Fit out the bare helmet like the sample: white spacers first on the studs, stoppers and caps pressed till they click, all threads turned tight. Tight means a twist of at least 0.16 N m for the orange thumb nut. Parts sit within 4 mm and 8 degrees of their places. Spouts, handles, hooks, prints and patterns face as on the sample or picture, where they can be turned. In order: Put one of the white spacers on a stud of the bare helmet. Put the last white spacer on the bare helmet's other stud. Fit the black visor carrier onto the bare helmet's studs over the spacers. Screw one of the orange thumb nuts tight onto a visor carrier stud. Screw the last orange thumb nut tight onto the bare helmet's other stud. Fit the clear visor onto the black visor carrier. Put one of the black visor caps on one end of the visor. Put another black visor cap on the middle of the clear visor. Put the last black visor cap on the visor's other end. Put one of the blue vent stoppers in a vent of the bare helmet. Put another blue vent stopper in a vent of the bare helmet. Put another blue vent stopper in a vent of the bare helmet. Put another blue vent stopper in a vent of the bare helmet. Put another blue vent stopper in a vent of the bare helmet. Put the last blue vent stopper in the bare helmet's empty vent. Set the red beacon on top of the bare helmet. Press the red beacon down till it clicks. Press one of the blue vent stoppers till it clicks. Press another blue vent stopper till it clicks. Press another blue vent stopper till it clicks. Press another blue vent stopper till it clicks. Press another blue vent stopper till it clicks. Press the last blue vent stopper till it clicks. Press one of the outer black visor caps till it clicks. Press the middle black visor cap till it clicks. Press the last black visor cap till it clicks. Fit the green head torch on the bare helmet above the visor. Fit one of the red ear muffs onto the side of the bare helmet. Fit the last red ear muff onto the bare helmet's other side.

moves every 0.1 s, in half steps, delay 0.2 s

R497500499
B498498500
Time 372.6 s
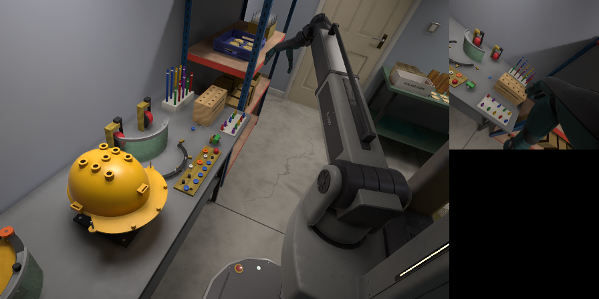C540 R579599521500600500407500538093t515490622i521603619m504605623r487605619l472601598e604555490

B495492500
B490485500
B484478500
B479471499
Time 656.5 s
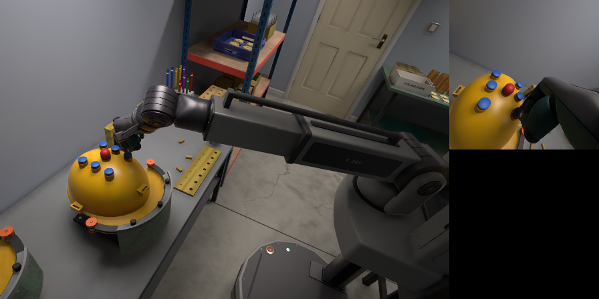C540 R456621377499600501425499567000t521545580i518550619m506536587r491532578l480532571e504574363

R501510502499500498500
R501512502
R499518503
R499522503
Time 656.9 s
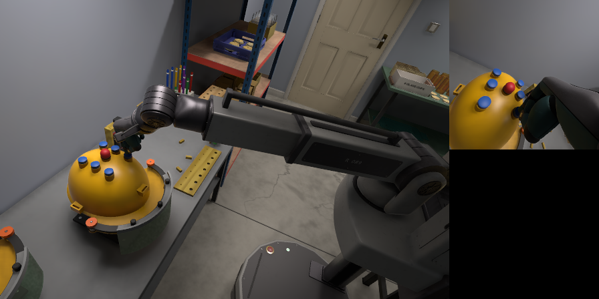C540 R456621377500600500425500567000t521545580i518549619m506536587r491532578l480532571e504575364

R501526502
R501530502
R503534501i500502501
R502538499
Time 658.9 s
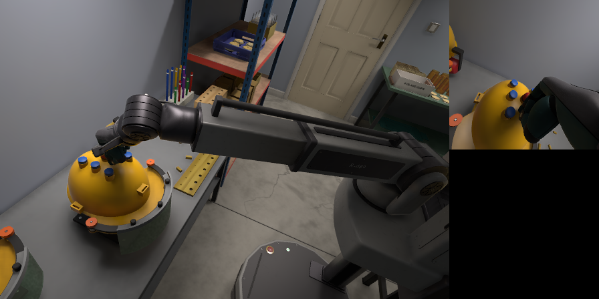C540 R449620362498600500425499567000t521545580i518549619m506536587r491532578l480532571e498574350

hold
R499500503
hold
R499500503499500498500
R502504503
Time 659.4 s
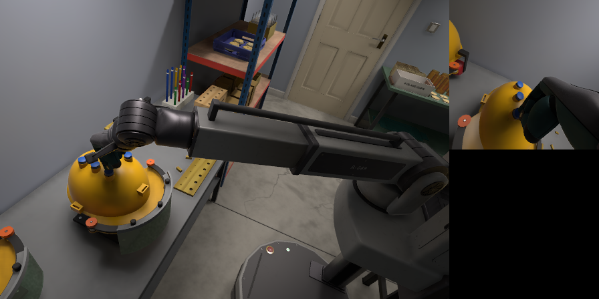C540 R449620360498600500425499567000t521545580i518549619m506536587r491532578l480532571e497574349

R502508503500500496500
R502510503
R499510503i499504502
R501514502
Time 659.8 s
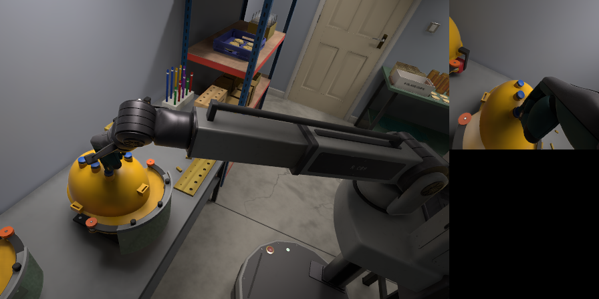C540 R449621360500600500425500567000t521545580i518549619m506536587r491532578l480532571e496574349

R501520502i499503501
R499524503i500501500
R499528503i500499500
R501532502499500498500
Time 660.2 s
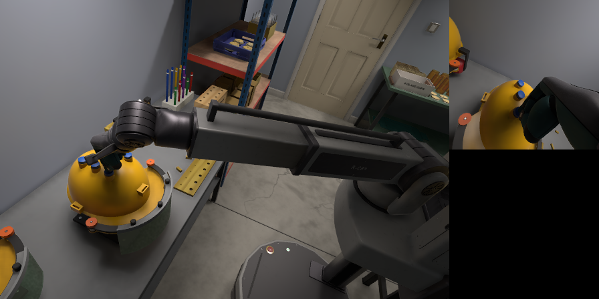C540 R449622360500600500425500567000t521545580i518548618m506536587r491532578l480532571e496575349

R504536500
R497502502500500500500i499504501
Ri499505502
Ri499504501
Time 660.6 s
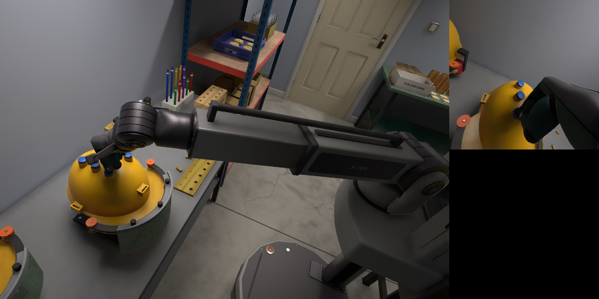C540 R448622361499600500425499567000t521544580i518547618m506536587r491532578l480532571e496575349

hold
hold
hold
R504498500i500503501
R514492492
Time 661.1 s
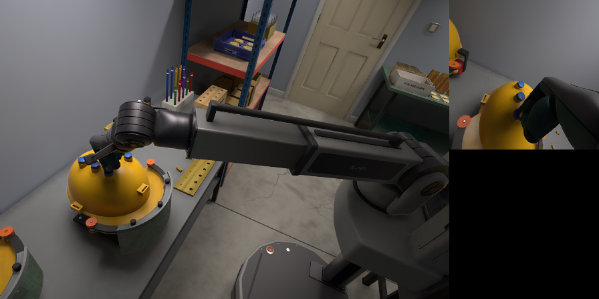C540 R448622360499600500425499567000t521545580i518549619m506536587r491532578l480532571e496575349

R532496472
R550510454i500499500
R558536445i500498499
R556558446
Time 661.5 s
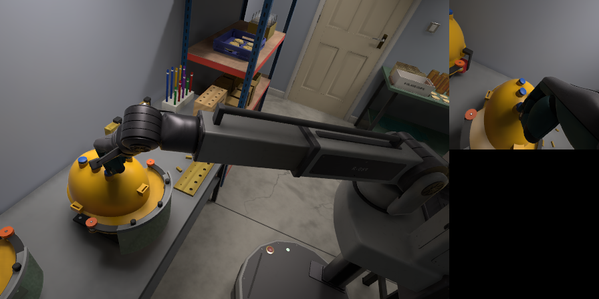C540 R455622354499600500425499567000t521545580i518552620m506536587r491532578l480532571e503575344

R547576454
R536582462
R526566473
R517542481
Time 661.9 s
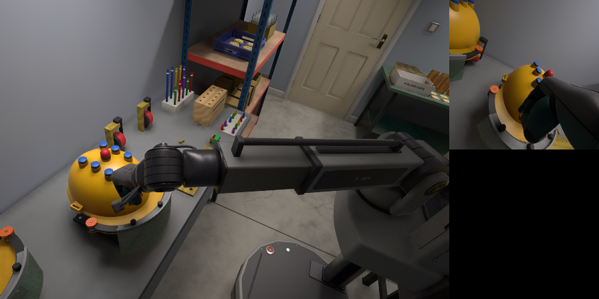C540 R466638343498600500425499567000t521545580i518550619m506536587r491532578l480532571e513589335

R508518490
R502506499
R499500503
hold
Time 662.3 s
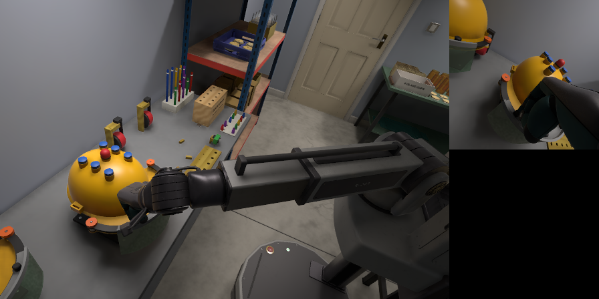C540 R468643340499600500425499567000t521545580i518550619m506536587r491532578l480532571e515593333

hold
R501502502499500498500
R504504502
R504508502499500498500
R501510502
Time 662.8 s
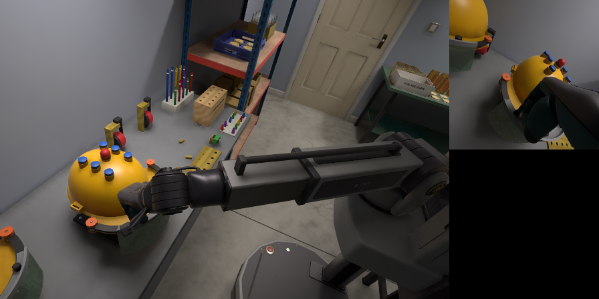C540 R468644340499600500425500567000t521545580i518550619m506536587r491532578l480532571e515593333

R498510501
R499514503i499504502
R501518502i499504502
R501522502i499503501
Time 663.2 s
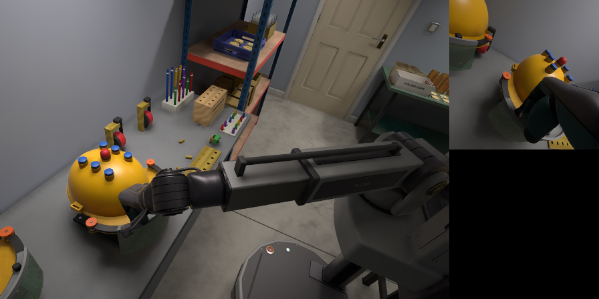C540 R469645340499600500425500567000t521545580i518548618m506536587r491532578l480532571e515594333

R501526502501500497500i499503501
R501530502
R503534501i499505502
R498502501500500500500i499506502
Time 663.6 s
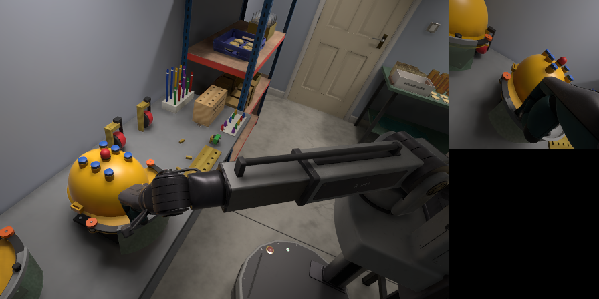C540 R468645341499600500425499567000t521545580i519545617m506536587r491532578l480532571e515595333

Ri499508503
Ri499506502
Ri500502501
Ri499503501
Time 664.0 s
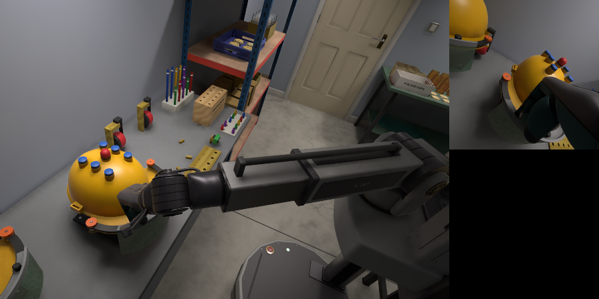C540 R468645340498600500425499567000t521545580i518548619m506536587r491532578l480532571e515595333

Ri499504501
Ri499505501
R501500506
R505494509i499505501
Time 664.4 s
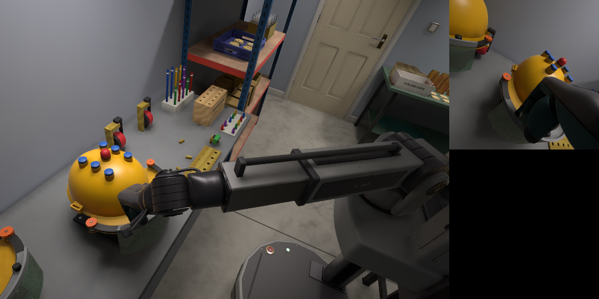C540 R468645340498600500425499567000t521545580i518548619m506536587r491532578l480532571e515595333

R518490522i499505501
R536488537i499500500
R549492552i500498499
R556498562i501497499
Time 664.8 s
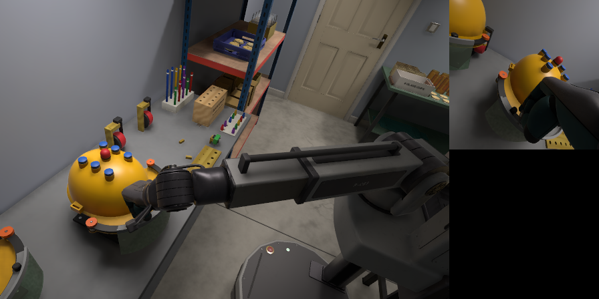C540 R472643345499600500425499567000t521545580i517553620m506536587r491532578l480532571e520593337

R544504555
R527506542i500498500
R512506523
R503502510i499500500
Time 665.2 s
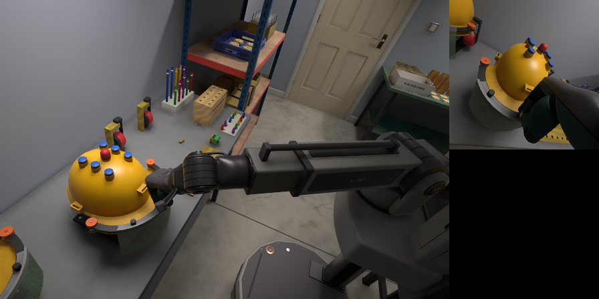C540 R482643356498600500425499567000t521545580i518550619m506536587r491532578l480532571e530593346

Ri500501500
R499500503
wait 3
R500502504499500498500
R500506504501500497500
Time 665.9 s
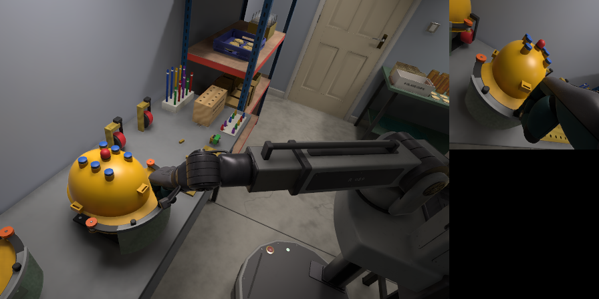C540 R482644357499600500425499567000t521545580i518550619m506536587r491532578l480532571e530593347

R499510503
R499510503
R499514503
R499518503
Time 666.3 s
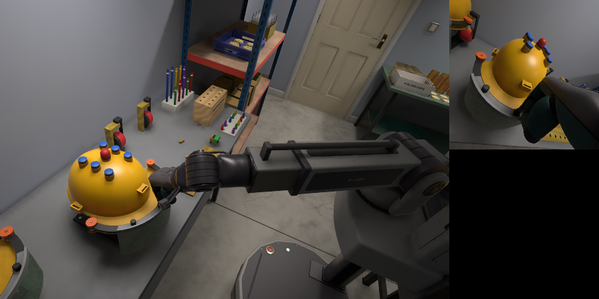C540 R483645357500600500425499567000t521545580i518549619m506536587r491532578l480532571e530594347

R501522502
R501526502
R503530501498500497500
R503534501
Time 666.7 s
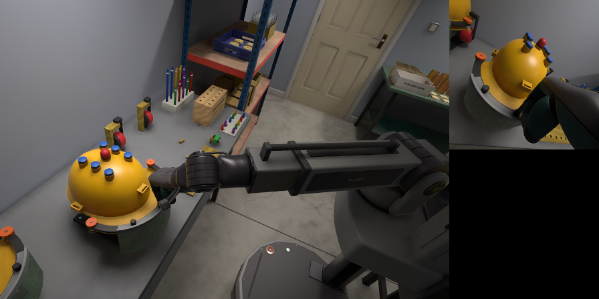C540 R482645357499600501425499567000t521545580i518548619m506536587r491532578l480532571e530595347

R497502502500500500500i499503501
Ri499504501
hold
Ri500501500
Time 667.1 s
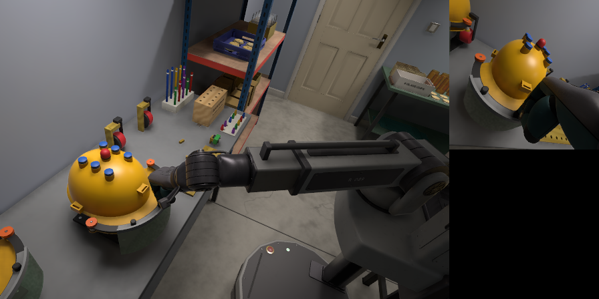C540 R481645357498600500425498567000t521545580i518550619m506536587r491532578l480532571e530595347

hold
hold
R497494499i500499500
R490488494
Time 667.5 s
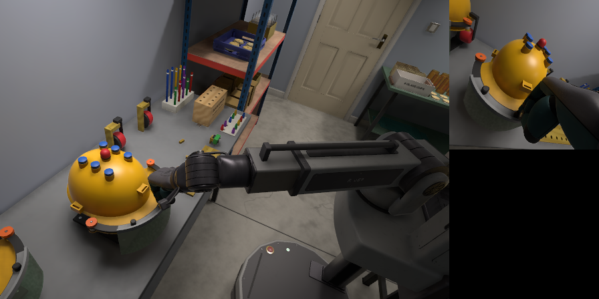C540 R482645357498600500425498567000t521545580i518550619m506536587r491532578l480532571e530595347

R473486481
R458488464
R451494445
R453500437
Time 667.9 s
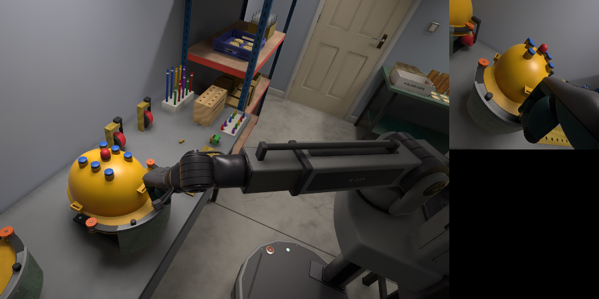C540 R476642353499600500425499567000t521545580i518549619m506536587r491532578l480532571e524593343

R465506449
R476508468
R489504486
hold
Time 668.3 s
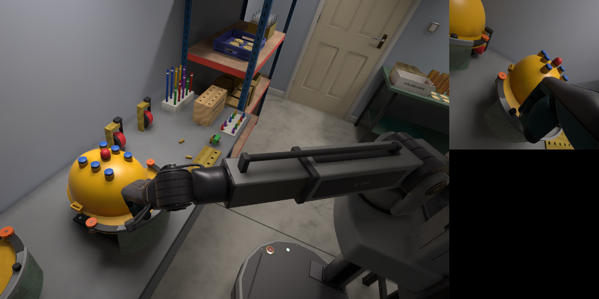C540 R468643341499600501426499567000t521545580i518549619m506536587r491532578l480532571e516593333

R499500503
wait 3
R501500502
R503502501499500498500
R504506502500500496500
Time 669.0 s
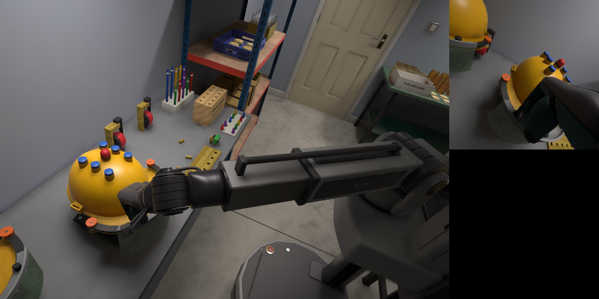C540 R468643340498600500425499567000t521545580i518549619m506536587r491532578l480532571e516594333

R502510503
R499510503
R499512503i500501500
R499518503
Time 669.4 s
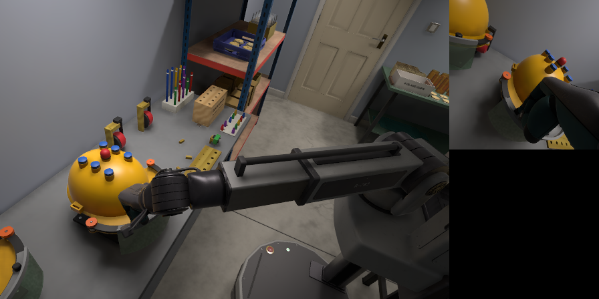C540 R469645340500600500425500567000t521545580i518549619m506536587r491532578l480532571e515594333

R500522500
R500526500499500498500
R503530501i499503501
R503534501i499504501
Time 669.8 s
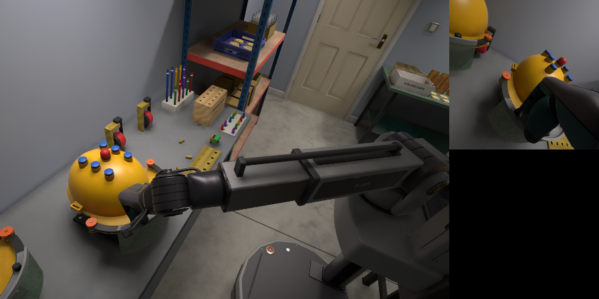C540 R468645341499600500425499567000t521545580i518547618m506536587r491532578l480532571e515595333

R502538499i499505502
R497502502500500500500i499507502
hold
R500506500i499506502
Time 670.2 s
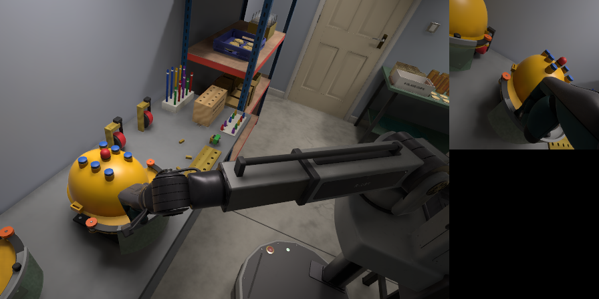C540 R468645341499600500425499567000t521545580i518546618m506536587r491532578l480532571e515595333

Ri500501500
hold
hold
R503496505
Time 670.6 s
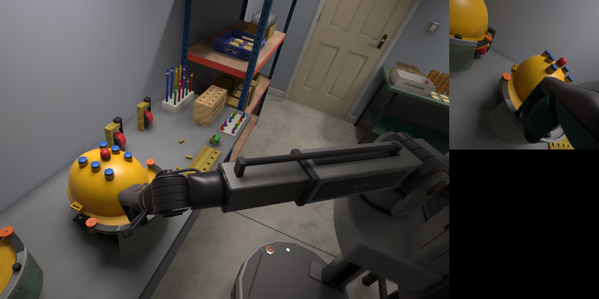C540 R468645341498600500425499567000t521545580i518552620m506536587r491532578l480532571e516595333

R509488511i500499500
R522486526i500497499
R537488543
R550494557i500499500
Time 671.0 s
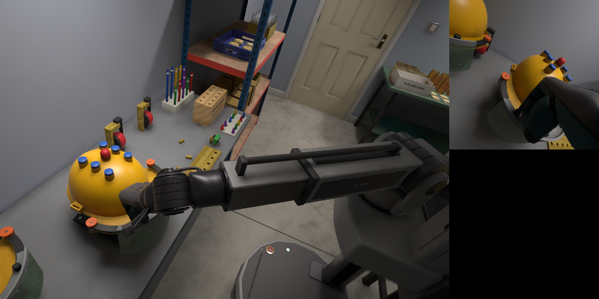C540 R469643342498600500425499567000t521545580i518551620m506536587r491532578l480532571e518593335

R553502562
R541506550
R525506534
R511504519
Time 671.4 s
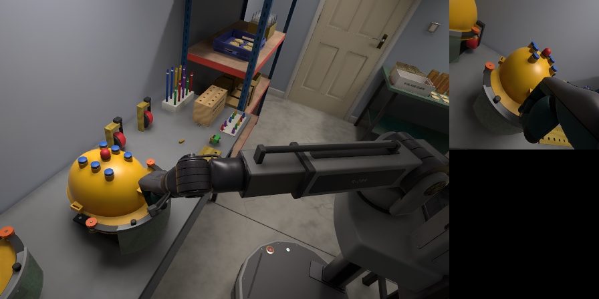C540 R480643354498600500425499567000t521545580i518550619m506536587r491532578l480532571e529593345

hold
hold
hold
hold
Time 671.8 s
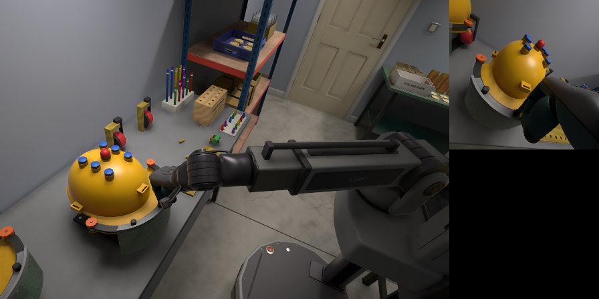C540 R482643357498600500425499567000t521545580i518550619m506536587r491532578l480532571e531593347

R499502503502500503500
R501502502506500510500
R503502501508500518500
R504502500512502523500
R504504500513502525500
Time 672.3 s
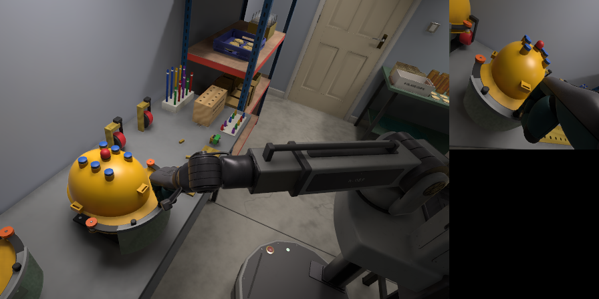C540 R482644357493600503426493566000t521545580i518550619m506536587r491532578l480532571e534596346

R503504501513502525500
R503504501511500519500
R502502499507500512500
hold
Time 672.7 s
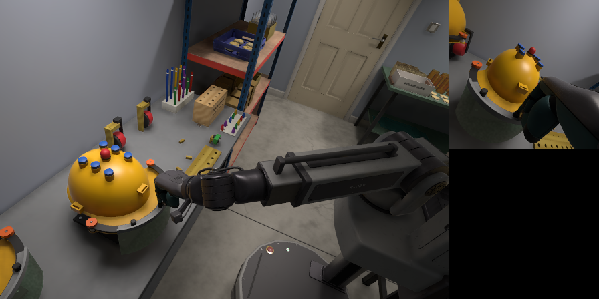C540 R483644357475596513430473566000t521545580i518550619m506536587r491532578l480532571e541602342

R499500503499500503500
hold
hold
hold
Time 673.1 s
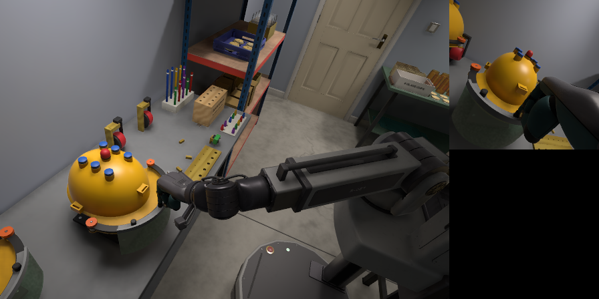C540 R483644357471595515431469565000t521545580i518550619m506536587r491532578l480532571e543603342

hold
hold
R498502504
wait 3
R499502503
R501510502
R501514502
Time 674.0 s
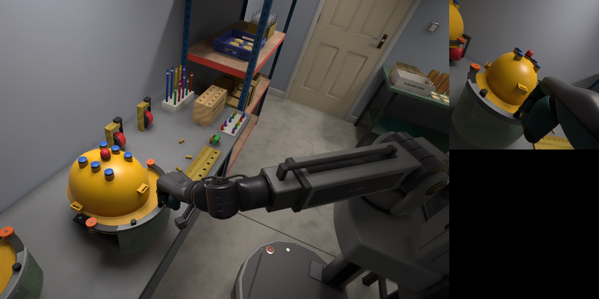C540 R483645357471595515431469565000t521545580i518550619m506536587r491532578l480532571e542604342

R501516502
R499520503
R499522503
R499524503i501496499
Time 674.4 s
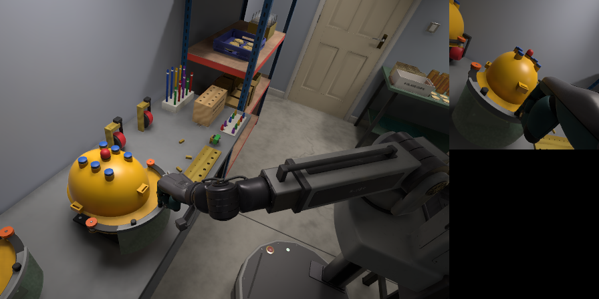C540 R483646357470594515431468565000t521545580i517552620m506536587r491532578l480532571e543605342

R499526503
R498528501
Ri501495498
R497528502i500494498
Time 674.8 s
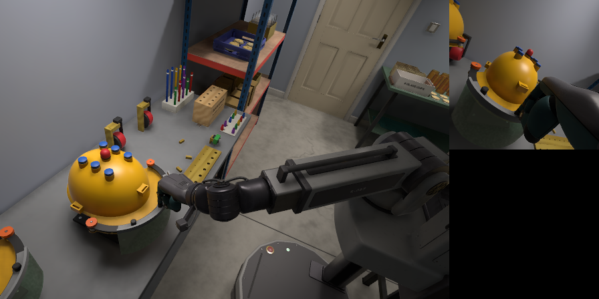C540 R483646357470594515431468565000t521545580i518553620m506536587r491532578l480532571e543606342

Ri500494498
Ri500495498
Ri501493498
hold
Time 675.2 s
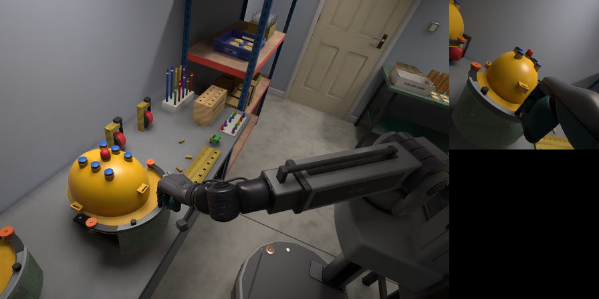C540 R483646357470594515431467565000t521545580i517553620m506536587r491532578l480532571e543606342

Ri502489496
R499520503i501491497
R499504503i502491497
R499492510i502491497
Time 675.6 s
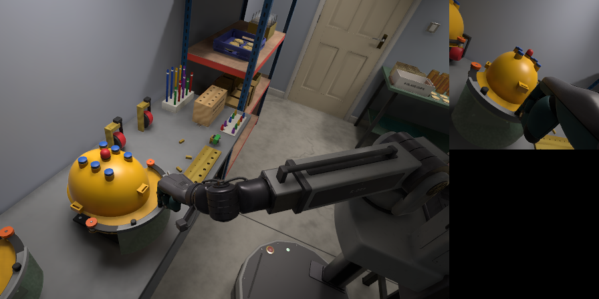C540 R483646357470594515431468565000t521545580i517552620m506536587r491532578l480532571e543605342

R502488527i501492497
R505484544
R505486560i499500500
R503494568500500496500i500502501
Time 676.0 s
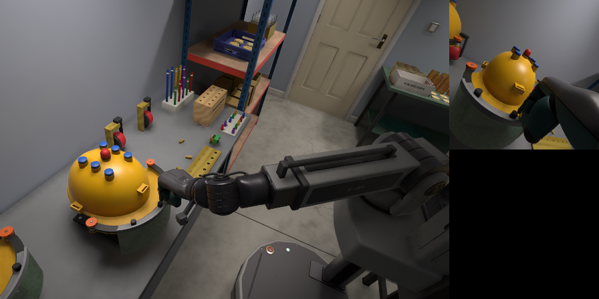C540 R483643362471595514431469565000t521544580i518545618m506536586r491532578l480532571e543603346

R501504569499500491500i500502501
R500508558499500491500i500503501
R499510542
R501508525501500497500
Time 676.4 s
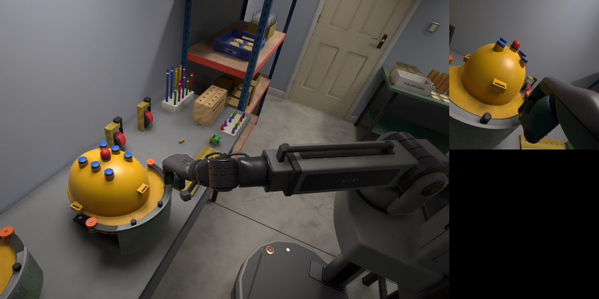C540 R484643376476596514429473565000t521544580i518548619m506536586r491532578l480532571e543601358

R500506512
hold
hold
hold
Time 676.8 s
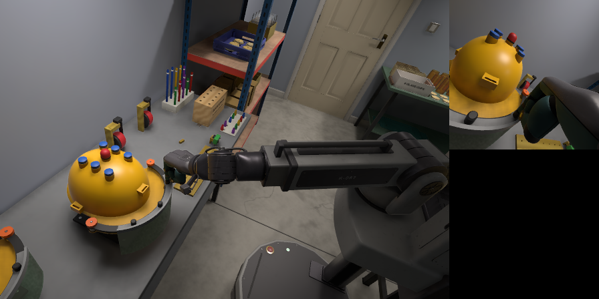C540 R484645379477596514429473565000t521545580i518550619m506536586r491532578l480532571e542602360

R499502503
R498508501
R498514501
R501518502
R501522502
R499522503i500497499
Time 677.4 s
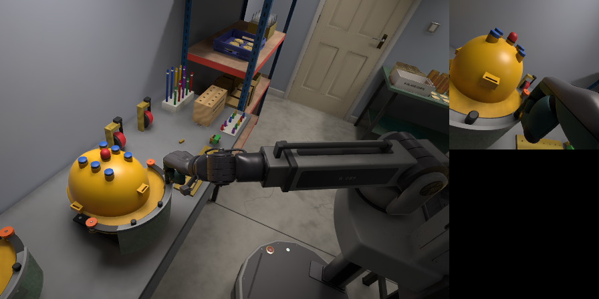C540 R484645379476596514429473565000t521545580i518551620m506536586r491532578l480532571e542603360

R499524503
R499526503
R499528503i500495498
hold
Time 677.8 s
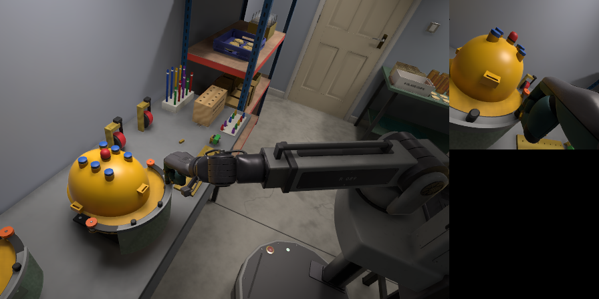C540 R484646378475596515429472565000t521545580i517553620m506536586r491532578l480532571e542604360

hold
R499528503i500496499
Ri501494498
hold
